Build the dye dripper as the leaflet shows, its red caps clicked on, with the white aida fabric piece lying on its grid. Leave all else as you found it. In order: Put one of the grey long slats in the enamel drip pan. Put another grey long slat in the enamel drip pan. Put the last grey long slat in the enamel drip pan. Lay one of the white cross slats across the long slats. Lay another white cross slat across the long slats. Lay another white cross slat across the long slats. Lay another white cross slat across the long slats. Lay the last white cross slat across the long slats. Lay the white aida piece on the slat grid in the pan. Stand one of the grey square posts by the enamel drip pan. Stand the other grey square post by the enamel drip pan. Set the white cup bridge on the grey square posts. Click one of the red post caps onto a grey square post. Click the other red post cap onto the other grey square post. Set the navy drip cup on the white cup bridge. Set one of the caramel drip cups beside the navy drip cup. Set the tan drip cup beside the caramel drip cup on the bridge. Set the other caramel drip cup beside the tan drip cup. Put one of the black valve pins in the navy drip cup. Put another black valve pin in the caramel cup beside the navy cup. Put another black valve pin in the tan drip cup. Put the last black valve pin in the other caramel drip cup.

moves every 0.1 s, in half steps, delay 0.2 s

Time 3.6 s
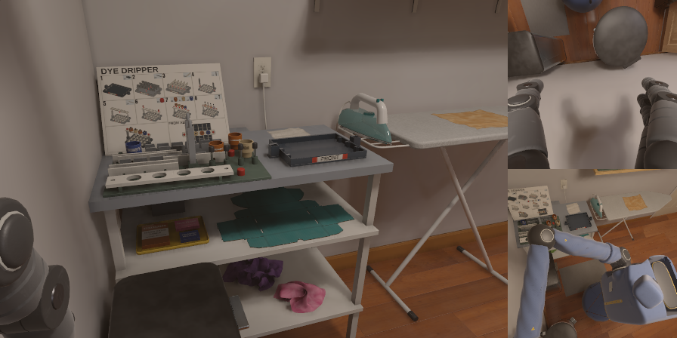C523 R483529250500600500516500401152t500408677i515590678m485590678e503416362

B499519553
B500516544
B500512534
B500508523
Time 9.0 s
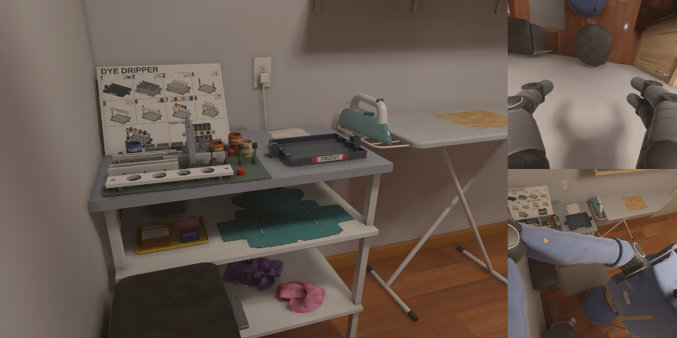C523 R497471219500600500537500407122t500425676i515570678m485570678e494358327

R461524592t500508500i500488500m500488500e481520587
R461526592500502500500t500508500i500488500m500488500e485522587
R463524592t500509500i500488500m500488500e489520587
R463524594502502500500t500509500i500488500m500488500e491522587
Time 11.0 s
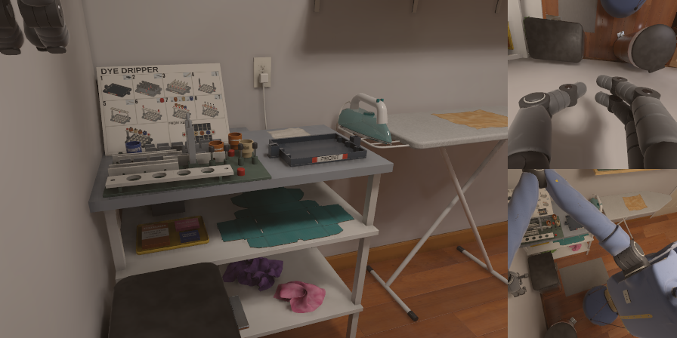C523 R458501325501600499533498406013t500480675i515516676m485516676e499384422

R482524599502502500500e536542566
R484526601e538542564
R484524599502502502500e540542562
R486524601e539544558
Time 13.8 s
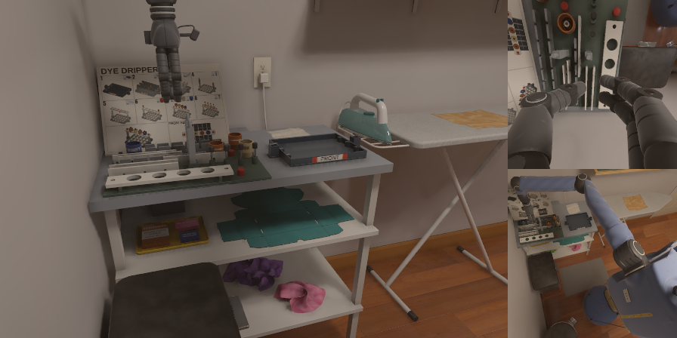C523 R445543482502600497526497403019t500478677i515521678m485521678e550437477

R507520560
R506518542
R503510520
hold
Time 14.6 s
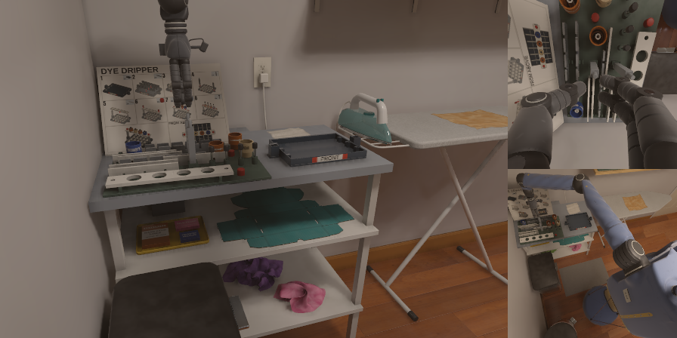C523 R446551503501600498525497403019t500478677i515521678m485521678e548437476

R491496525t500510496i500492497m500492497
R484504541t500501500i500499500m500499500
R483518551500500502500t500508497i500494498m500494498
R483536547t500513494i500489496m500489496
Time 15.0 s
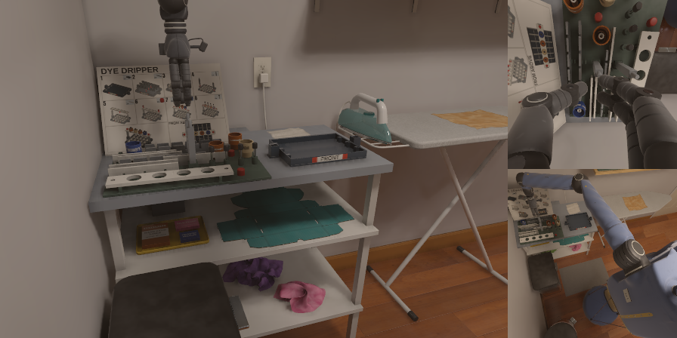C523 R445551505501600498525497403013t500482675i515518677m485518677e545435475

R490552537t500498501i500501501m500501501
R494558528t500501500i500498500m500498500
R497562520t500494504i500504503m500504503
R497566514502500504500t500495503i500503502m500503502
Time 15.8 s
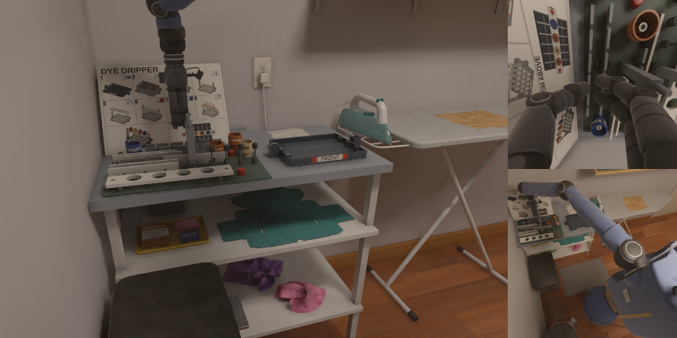C523 R439575520501600497525497403007t500484676i515515678m485515678e524441461

R504512500
hold
hold
hold
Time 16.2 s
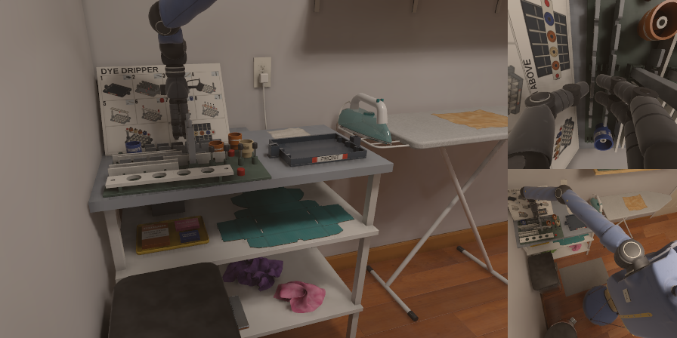C523 R438583521500600497525497403009t500483677i515515678m485515678e521446459

R504502498e481538479
R504510498
R506520498
R506520498e480550473
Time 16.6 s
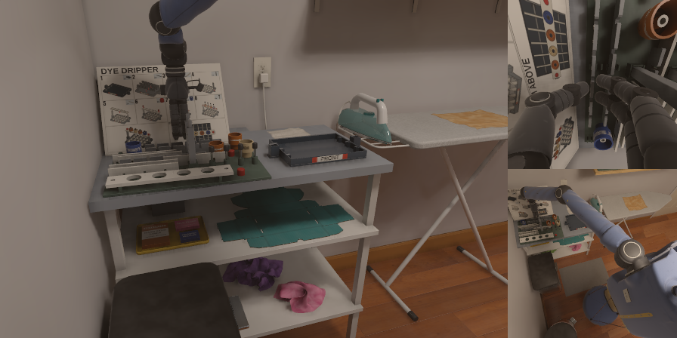C523 R438583521500600498525498403009t500483677i515515678m485515678e521447459

R508514498500498502500e483552479
R508504500e485540481
hold
R506494496
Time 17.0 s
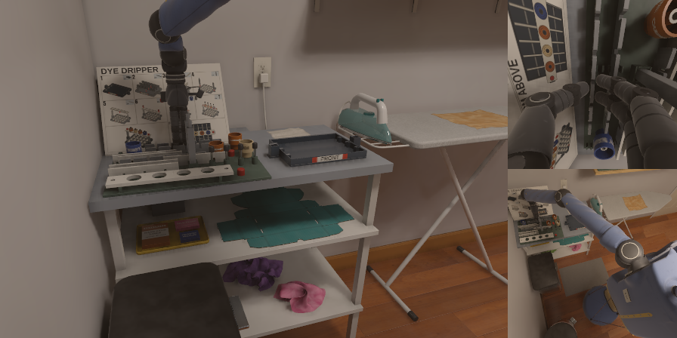C523 R438588521500600497526498403009t500483677i515515678m485515678e521453457

hold
hold
Rt500504500i500496500m500496500
Rt500505500i500495500m500495500
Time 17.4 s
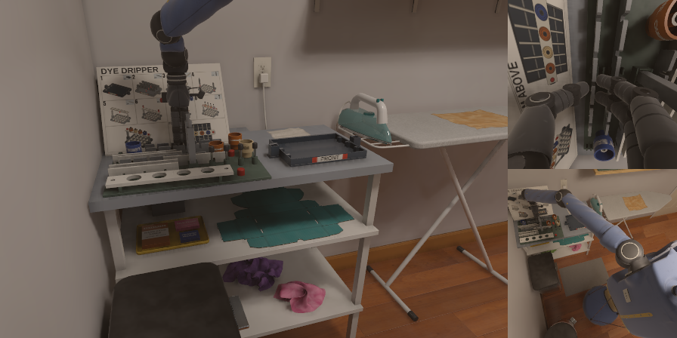C523 R438588521499600497526498403009t500483677i515515678m485515678e521453458

Rt500505500i500495500m500495500
Rt500501500i500494500m500494500
Rt500508496i500494497m500494497
Rt500516492i500488494m500489494
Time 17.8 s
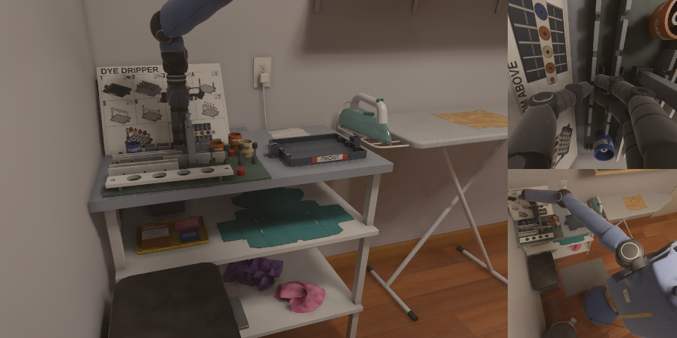C523 R438588521499600497526498403003t500486677i515512679m485512679e521453457

Rt500523488i500484492m500485492
hold
Rm500484493
R506484496
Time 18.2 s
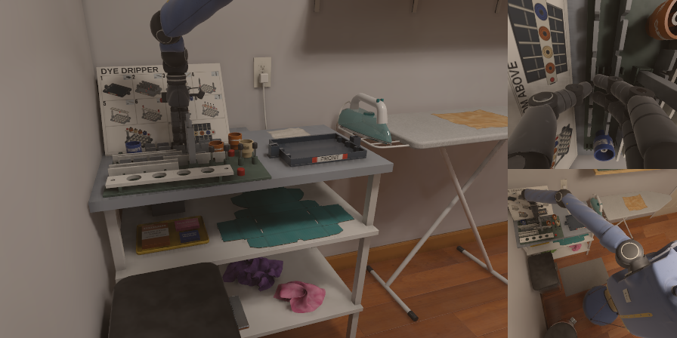C523 R438588521499600497526498403000t500488676i515510678m485510678e521453457

R506470496
R510452497
R516438499
R530424502
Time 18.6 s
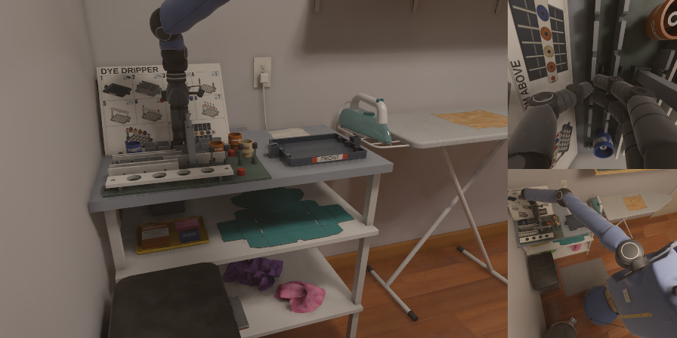C523 R438586521499600498526498403000t500488676i515510678m485510678e522451459

R544416503e542478534
R567428508
R589452511
R601476510500500498500
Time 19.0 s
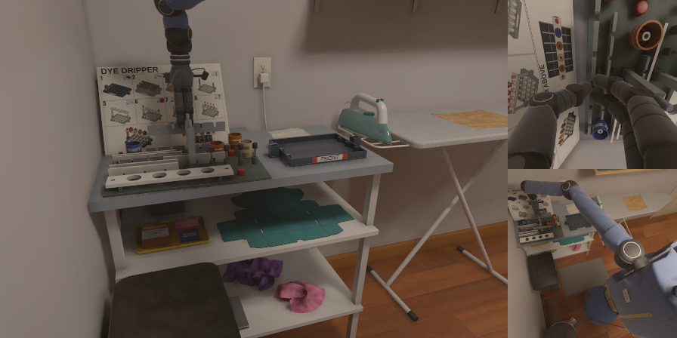C523 R443571522498600498526499403000t500488676i515510678m485510678e534442468

R609494508
R610504504
R612506502500498500500
R614504497e594492531
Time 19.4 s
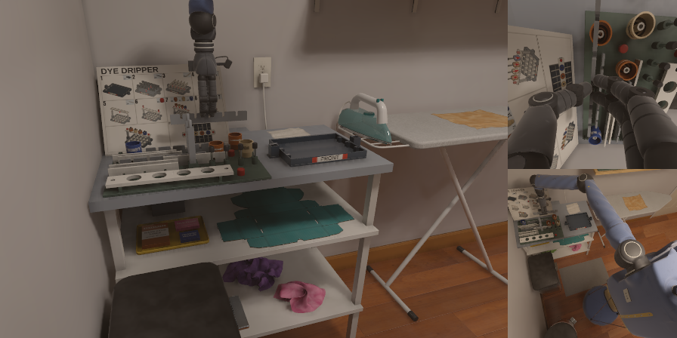C523 R463565524499600499526500403000t500488676i515510678m485510678e558437481

R614502495e591494523
R610504492e585496519
R610504490500498500500e587492515
R607504484e587490511
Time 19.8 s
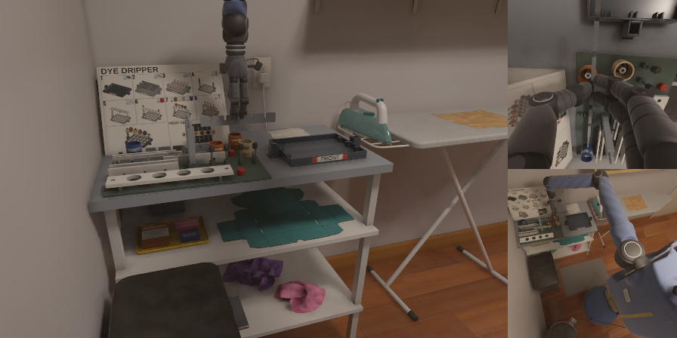C523 R487567525499600500527501404000t500488676i515510678m485510678e582434488

R609506480e585488507
R607504478e584494503
R607504476500498500500e584492499
R605510472e576492496
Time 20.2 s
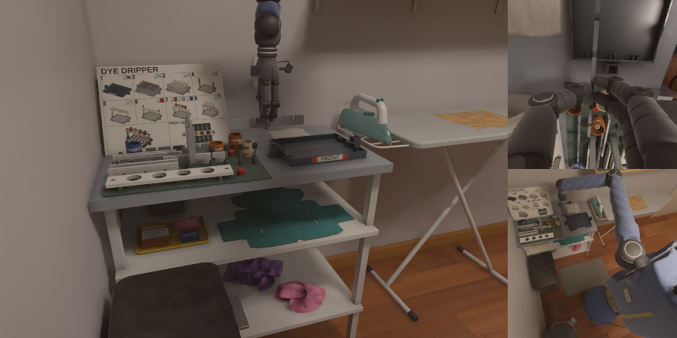C523 R510568522498600501528502404000t500488676i515510678m485510678e605431490

R602516468e572496494
R596522468500498500500e566502492
R588526467e558502493
R572530470e546510493
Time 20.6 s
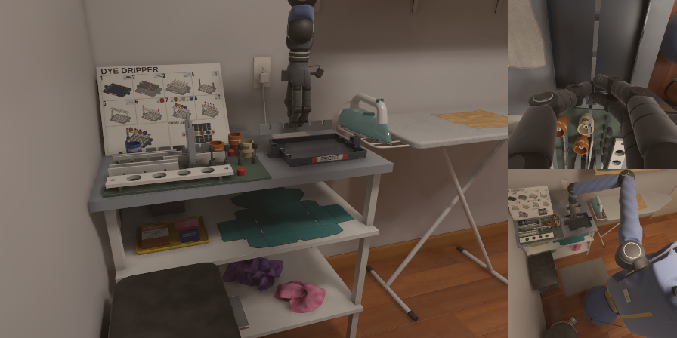C523 R533571516498600502529502404000t500488676i515510678m485510678e626429489

R555526475500500500500e530508494
R539526482
R523516489
R510506493
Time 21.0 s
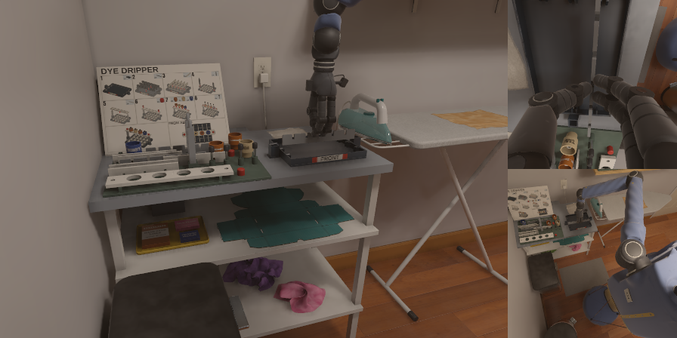C523 R549578510498600502529503404000t500488676i515510678m485510678e639429487

hold
hold
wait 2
R498496496
R496494494
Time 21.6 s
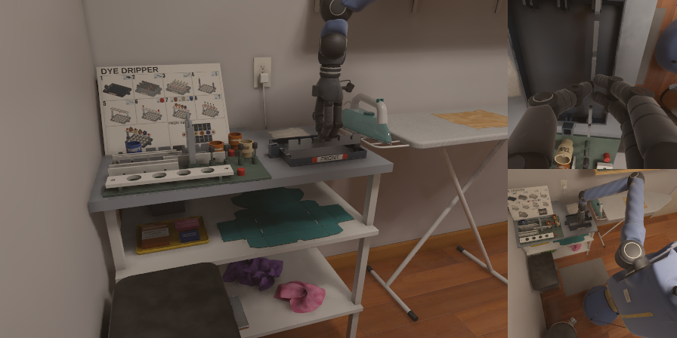C523 R553580509498600502529503404000t500488676i515510678m485510678e641429487

hold
hold
hold
R500498496
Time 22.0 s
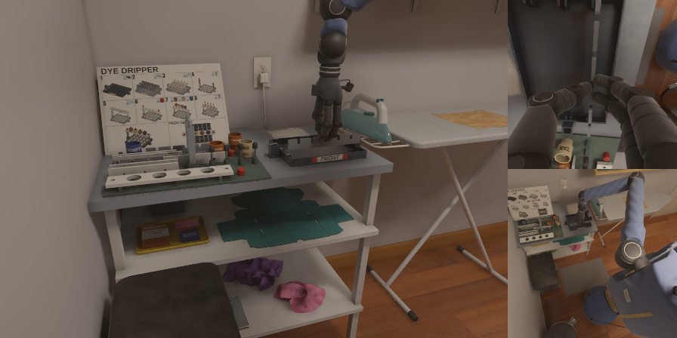C523 R552580509498600502529503404000t500488676i515510678m485510678e641429487

R500502496502500500500
R498504498
R496504498504500500500
R498506498
R498506498502500500500
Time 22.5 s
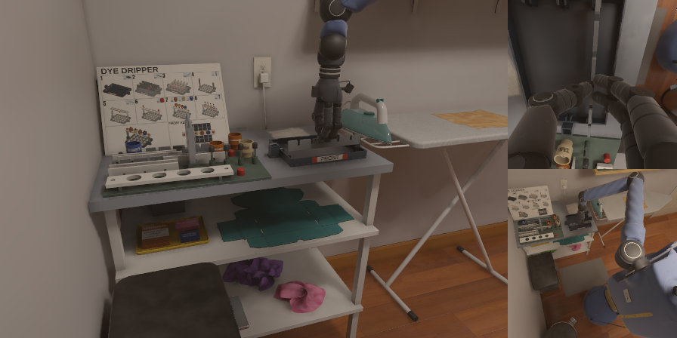C523 R552581509498600503529504405000t500488676i515510678m485510678e640429487

R498506498502500500500
R500506496
R500506496
R500506498
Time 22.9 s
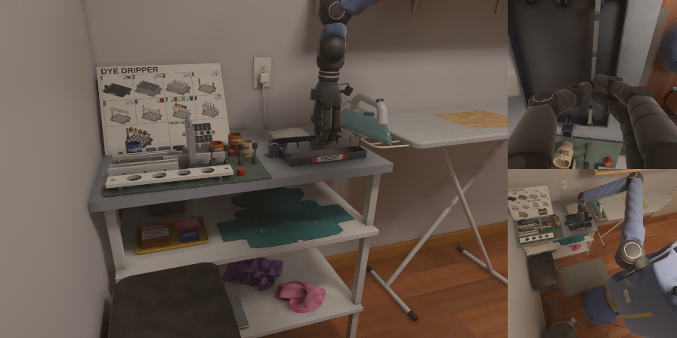C523 R552583509498600505529505405000t500488676i515510678m485510678e639430487

R500508498
R500508498
R500506498
R500506498
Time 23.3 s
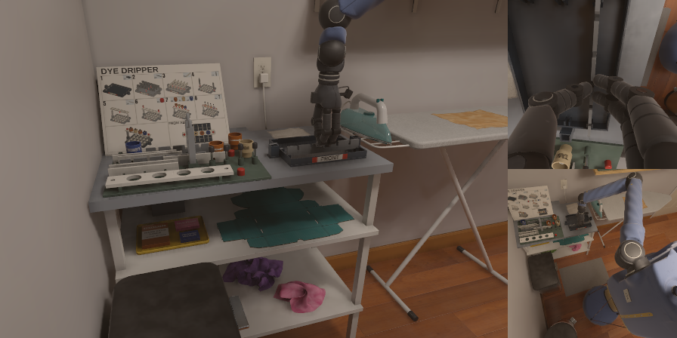C523 R552585509498600505530505405000t500488676i515510678m485510678e638431487

R500508498t500520490i500483492
R500508498e488516503
R500504496e494514502
R500500496
